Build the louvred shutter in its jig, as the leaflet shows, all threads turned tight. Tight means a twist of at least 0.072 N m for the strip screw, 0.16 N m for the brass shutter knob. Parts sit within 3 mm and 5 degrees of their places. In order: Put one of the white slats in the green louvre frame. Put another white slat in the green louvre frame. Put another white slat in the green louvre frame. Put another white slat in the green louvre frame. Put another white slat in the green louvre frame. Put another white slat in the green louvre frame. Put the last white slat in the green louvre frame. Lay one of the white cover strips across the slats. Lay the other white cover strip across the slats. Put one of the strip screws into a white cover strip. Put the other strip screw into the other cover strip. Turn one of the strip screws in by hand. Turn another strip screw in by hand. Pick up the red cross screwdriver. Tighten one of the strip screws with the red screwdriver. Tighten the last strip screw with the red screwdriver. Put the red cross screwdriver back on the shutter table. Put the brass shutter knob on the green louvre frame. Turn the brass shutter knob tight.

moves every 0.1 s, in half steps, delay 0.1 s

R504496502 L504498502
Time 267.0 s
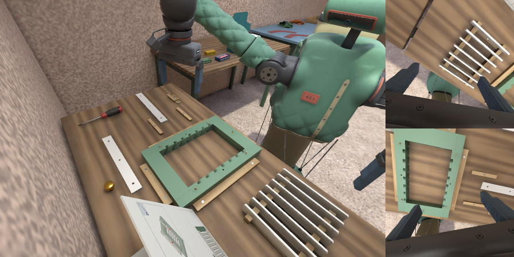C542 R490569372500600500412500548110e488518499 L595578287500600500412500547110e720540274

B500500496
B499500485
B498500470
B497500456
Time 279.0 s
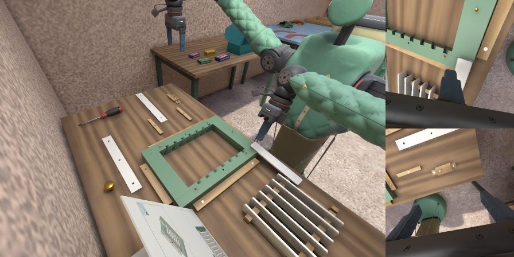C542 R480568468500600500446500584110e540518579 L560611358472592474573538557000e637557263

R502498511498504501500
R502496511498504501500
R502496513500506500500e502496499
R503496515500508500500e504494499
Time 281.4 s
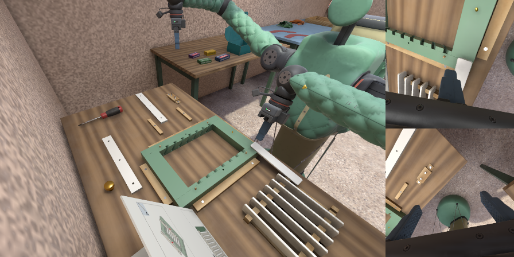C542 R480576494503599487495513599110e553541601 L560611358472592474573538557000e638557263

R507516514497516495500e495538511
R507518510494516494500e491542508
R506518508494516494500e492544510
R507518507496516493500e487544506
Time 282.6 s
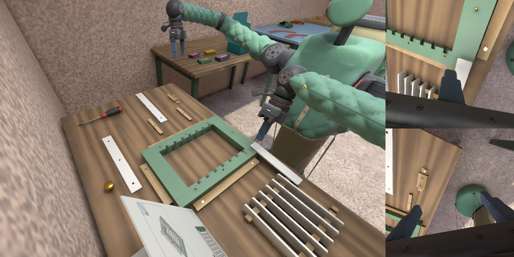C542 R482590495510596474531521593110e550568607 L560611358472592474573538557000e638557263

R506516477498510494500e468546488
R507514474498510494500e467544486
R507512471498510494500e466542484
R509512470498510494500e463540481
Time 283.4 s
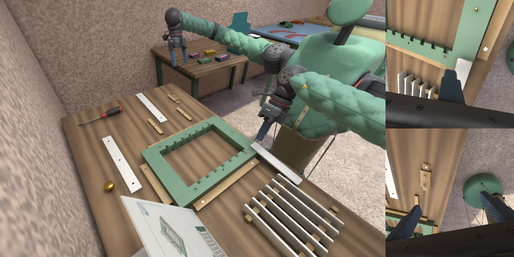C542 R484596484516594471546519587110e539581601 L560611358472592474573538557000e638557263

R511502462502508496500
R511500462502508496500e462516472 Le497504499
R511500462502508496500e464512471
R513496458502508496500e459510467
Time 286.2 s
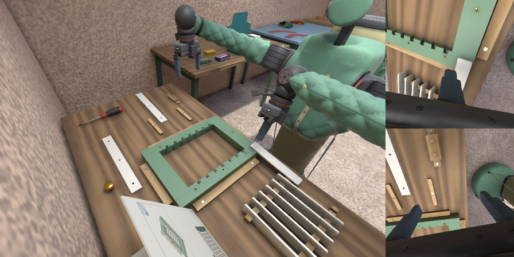C542 R496589445506600493574500568110e509562569 L560611358472592474573538557000e637557263

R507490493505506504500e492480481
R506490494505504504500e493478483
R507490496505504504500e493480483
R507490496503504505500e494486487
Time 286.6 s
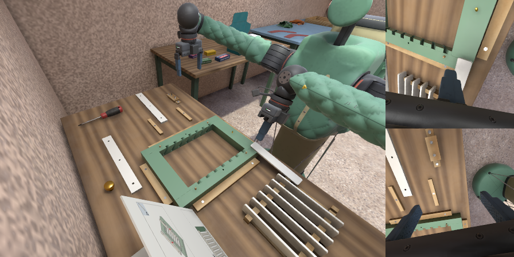C542 R497587443504600497576499565110e508557567 L560611358472592474573538557000e637557263

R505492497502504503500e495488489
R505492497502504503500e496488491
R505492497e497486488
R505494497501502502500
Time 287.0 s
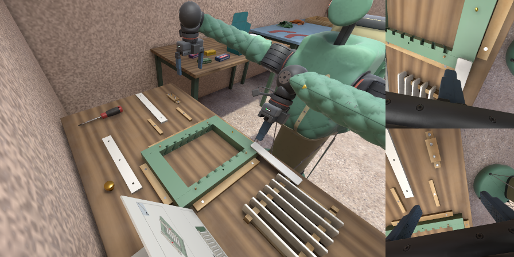C542 R498586443501600499578500563110e508555566 L560611358472592474573538557000e637557263

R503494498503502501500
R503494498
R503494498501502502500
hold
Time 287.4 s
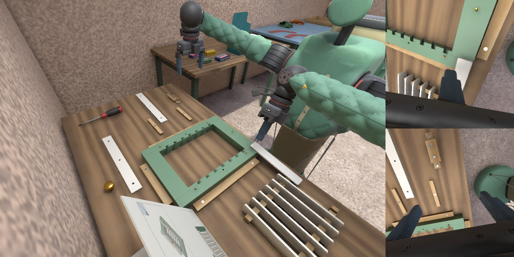C542 R498586442501600500579499562110e508554565 L560611358472592474573538557000e637557263

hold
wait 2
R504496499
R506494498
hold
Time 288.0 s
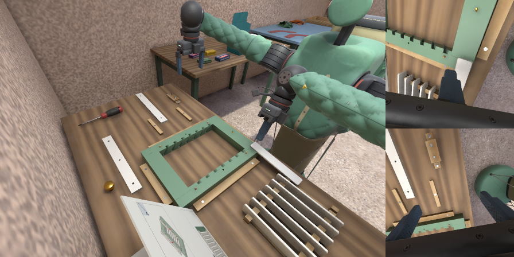C542 R498585442500600500579500561110e508554565 L560611358472592474573538557000e637557263

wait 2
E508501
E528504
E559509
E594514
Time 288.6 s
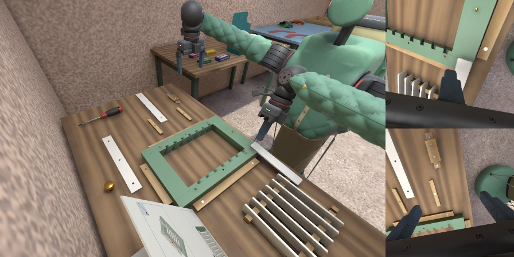C542 R498585442500600500579500561110e508554565 L560611358472592474573538557000e637557263

E623519
E644522
E651523
E646522
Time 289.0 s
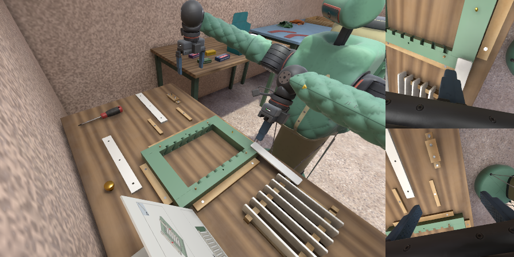C542 R498585442500600500579500561110e508554565 L560611358472592474573538557000e637557263

E629519
E600515
E564510
hold
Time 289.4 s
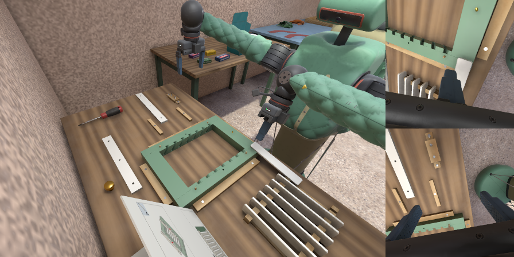C542 R498585442500600500579500561110e508554565 L560611358472592474573538557000e637557263

hold
hold
hold
hold
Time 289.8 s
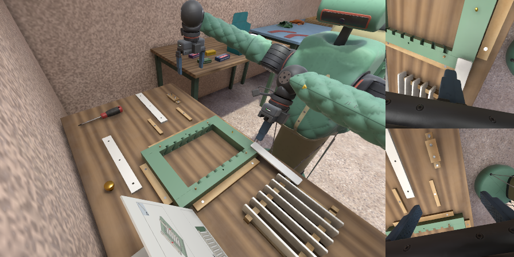C542 R498585442500600500579500561110e508554565 L560611358472592474573538557000e637557263

hold
L513502494514500493518
L522508488527502484536
L527512484535502480500
L528512487535502480540
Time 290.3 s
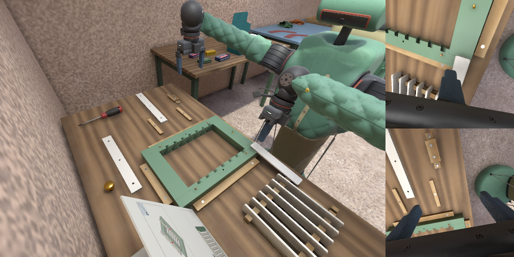C542 R498585442500600500579500561110e508553565 L563612357479597486576526560010e646563259

L524514489531502482530
L519520493527502484512
L511538498518500488500
L506550502509500494500
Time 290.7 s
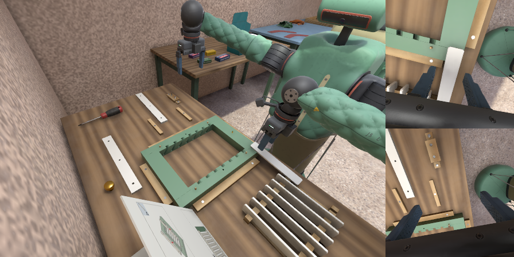C542 R498585442500600500579500561110e508554566 L567617355491599507578503562052e654571256

L501546503
L501532503
R504496500 L501516503
hold
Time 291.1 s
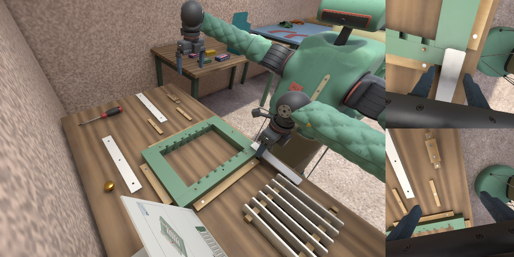C542 R498585442500600500579500561110e508554565 L567625355493599509578500562052e653576256

L503498499
L503498499500500500460
L503498499500500500460
L503498499500500500460
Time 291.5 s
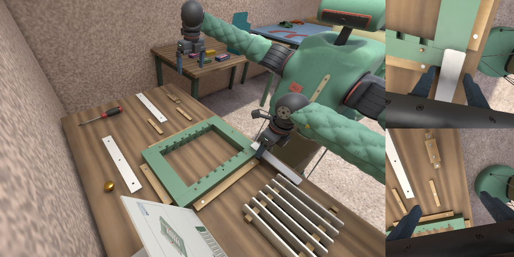C542 R498585442500600500579500561110e508554565 L567626356493599509578500562033e653576256

L503498499499500502467
Le500494500
hold
hold
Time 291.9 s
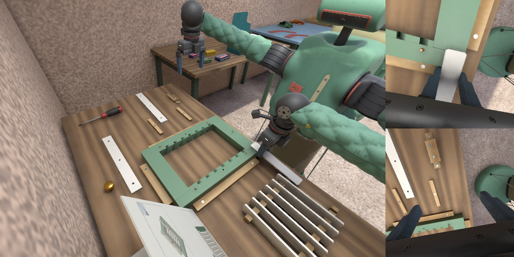C542 R498585442500600500579500561110e508554565 L567626356492599508578501562033e653575256

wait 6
L503498499
hold
hold
L501456498
L496416500498500503500
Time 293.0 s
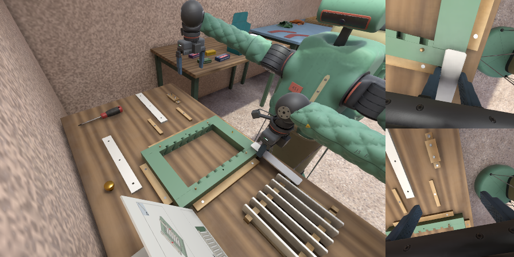C542 R498585442500600500579500561110e508554565 L567625356493599508578501562033e654575256

L483414501491500511500
L470440502484498518500
L458464502479498525500
L451476502477498528500
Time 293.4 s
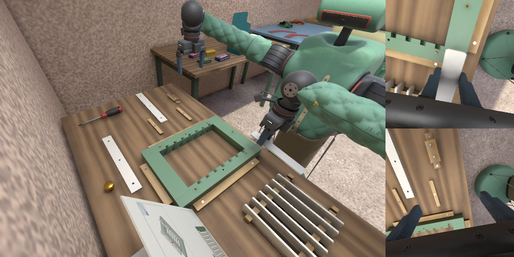C542 R498585442500600500579500561110e508554565 L561610356481598498577516562033e649565258

L448480502473498530500e453470517
L448482502473498530500
L448482502473498530500
R503496492500500500484 L448482502473498530500
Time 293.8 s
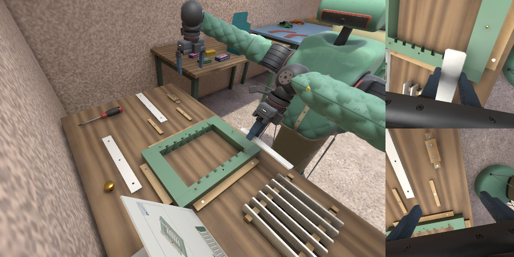C542 R498585442500600500579500561110e508554565 L551607356464591482571540558033e642560261

R497486457e479472455 L448480502473498530500
R493476419500500500468 L448480502473498530500
R490470398 L451480502475498531500
R489470393500500500482 L451478502474498533500
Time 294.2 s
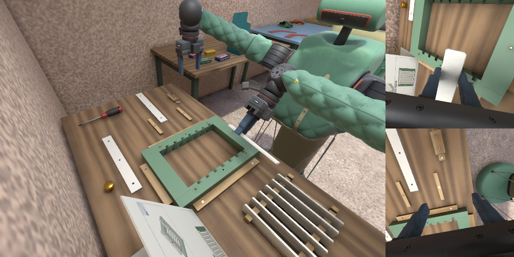C542 R497582431500600500579500561078e505549558 L539603357446577465559564549033e632556266

R489468395e466456394 L451476506472498532500
R490468398499500502485 L450476508473498530500
R491470399 L451476506473498530500e448484533
R493472397499500502488 L452476505473498530500e450484532
